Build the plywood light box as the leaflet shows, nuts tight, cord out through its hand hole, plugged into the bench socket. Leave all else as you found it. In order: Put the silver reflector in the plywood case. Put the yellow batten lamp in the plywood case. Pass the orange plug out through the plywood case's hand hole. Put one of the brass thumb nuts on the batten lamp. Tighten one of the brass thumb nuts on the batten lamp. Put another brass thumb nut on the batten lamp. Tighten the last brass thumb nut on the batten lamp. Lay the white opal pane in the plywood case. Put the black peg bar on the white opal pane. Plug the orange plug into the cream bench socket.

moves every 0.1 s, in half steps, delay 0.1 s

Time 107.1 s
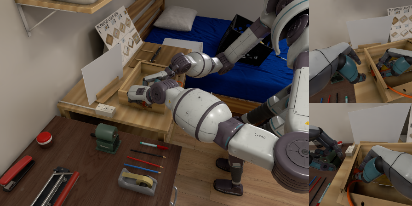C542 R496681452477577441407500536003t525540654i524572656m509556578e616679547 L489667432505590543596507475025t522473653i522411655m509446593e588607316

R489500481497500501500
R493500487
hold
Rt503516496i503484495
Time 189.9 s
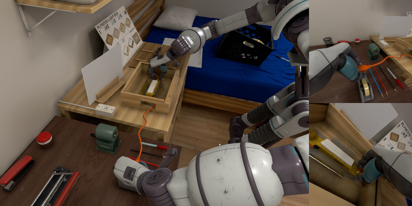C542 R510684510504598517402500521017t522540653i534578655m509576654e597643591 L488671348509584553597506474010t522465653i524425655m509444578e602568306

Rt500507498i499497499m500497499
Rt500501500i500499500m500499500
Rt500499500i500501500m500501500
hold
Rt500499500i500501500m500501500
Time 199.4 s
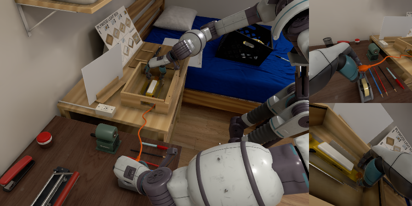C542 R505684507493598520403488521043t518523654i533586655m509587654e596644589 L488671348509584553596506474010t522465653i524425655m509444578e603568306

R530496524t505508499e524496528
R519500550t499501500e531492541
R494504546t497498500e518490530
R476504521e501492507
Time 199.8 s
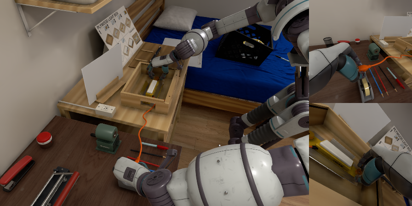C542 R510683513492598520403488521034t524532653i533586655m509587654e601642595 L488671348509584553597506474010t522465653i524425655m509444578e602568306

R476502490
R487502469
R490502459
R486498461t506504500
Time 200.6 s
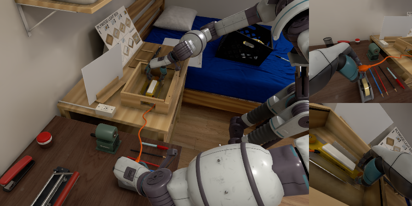C542 R508683507492598520403488521035t523531653i533586655m509587654e597644590 L488671348509584553597506474010t522465653i524425655m509444578e602568306

Rt498498500
hold
R501500498
hold
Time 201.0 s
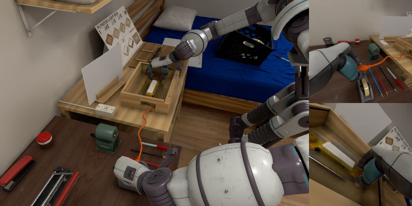C542 R509683507492598520403488521035t522531653i533586655m509587654e598644590 L488671348509584553597506474010t522465653i524425655m509444578e602568306

hold
hold
hold
hold
R489502526
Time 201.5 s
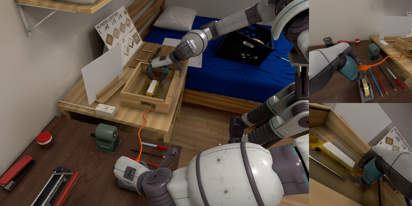C542 R509683507492598520403488521035t522530653i533586655m509587654e598644590 L488671348509584553597506474010t522465653i524425655m509444578e602568306

R481504546
R484502523
R489500486
R486500461t500505499e474504471
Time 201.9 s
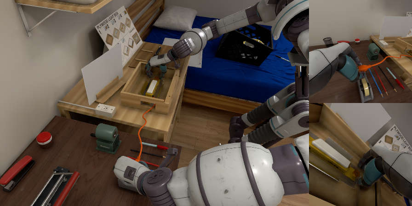C542 R506684512493598520403488521040t518525654i533586655m509587654e599643592 L488671349509584553596506474010t522465653i524425655m509444578e602568306

R483500458t503506499e471502469
R502496470t507509499e487504482
R527492491t509513499e508504502
R532494525t504508499e525498526
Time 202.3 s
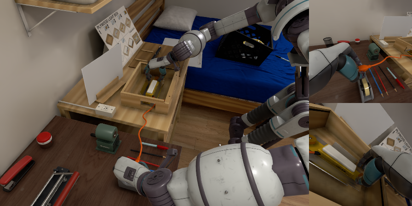C542 R507683506492598520403488521035t522531653i533586655m509587654e596644589 L488671348509584553597506474010t522465653i524425655m509444578e603568306

R518500548t501500500e529492540
R493504544t498497501e518490527
R476504521e501492507
R476502490
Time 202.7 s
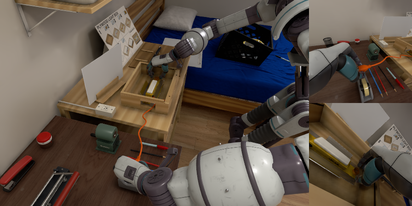C542 R508684514492598520403488521036t522530653i533586655m509587654e600642594 L488671348509584553596506474010t522465653i524425655m509444578e603568306

R487504469
R488500458t503501500
R486498457t509503500
R506496467t514506500
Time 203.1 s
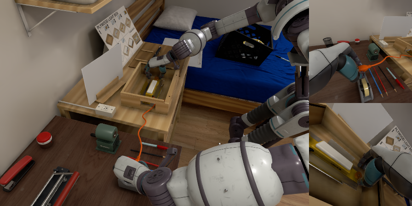C542 R505684508493598520403488521044t515522654i533586655m509587654e596644589 L488671349509584553596506474010t522465653i524425655m509444578e602568306

R528494490t512510499e504502505
R530496524t505506499e521494529
R517498549t499501500e529488540
R494502546t496499500e519488528
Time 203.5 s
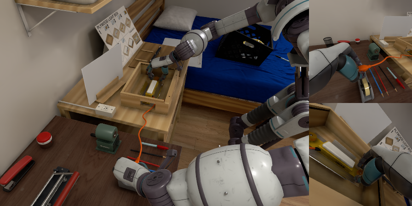C542 R510683511492598520403488521035t525531653i533586655m509587654e599643593 L488671348509584553597506474010t522465653i524425655m509444578e603568306

R476506521e501494507
R478506491e487500486
R488502467e479506476
R487498460e476508468
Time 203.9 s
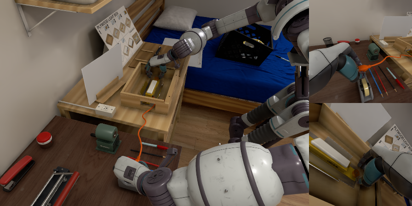C542 R506684511493598520403488521039t515527653i533586655m509587654e598642592 L488671348509584553597506474010t522465653i524425655m509444578e602568306

R487498460t507503501e474508467
R507494468t513505501e488506480
R529494488t513509500e506506501
R528494524t506506499e525498526
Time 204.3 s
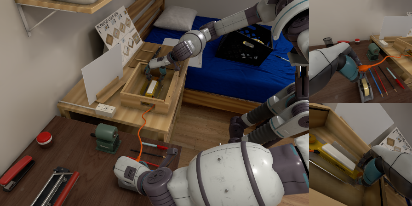C542 R508683506492598520403488521036t523530653i533586655m509587654e596644589 L488671348509584553597506474010t522465653i524425655m509444578e603568306

R517498549t499501500e530490538
R494504546t496499500e519488528
R476508521e501494507
R478504491
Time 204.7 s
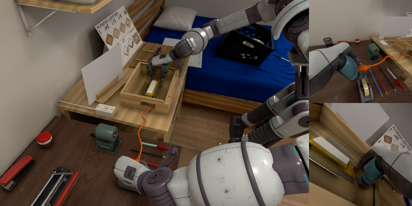C542 R508684514492598520403488521036t522530653i533586655m509587654e600642594 L488671349509584553597506474010t522465653i524425655m509444578e603568306

R487500469
R487498460
R486498461t506502500
R507496474t512504500
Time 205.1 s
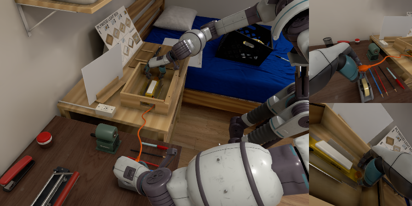C542 R505684508493598520403488521043t514523653i533586655m509587654e596644589 L488671349509584553596506474010t522465653i524425655m509444578e602568306

R526494493t512509500e508500506
R525496504t506507499e511498514
Rt500502500
Rt497499500
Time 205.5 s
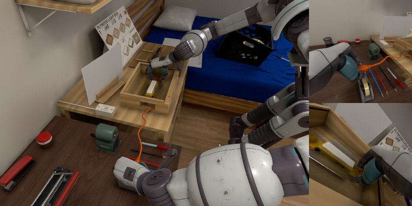C542 R509683507492598520403488521034t525532653i533586655m509587654e597644590 L488671348509584553597506474010t522465653i524425655m509444578e603568306

hold
hold
Rt499499500
hold
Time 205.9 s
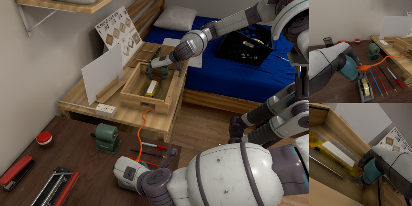C542 R509683507492598520403488521036t522530653i533586655m509587654e597644590 L488671348509584553597506474010t522465653i524425655m509444578e603568306

hold
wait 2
R501502503500470496500i500498500
R500504504503438490500t500503500i500497500m500496500e523454566
R500504509502420487500t500506499i500496499m500497499
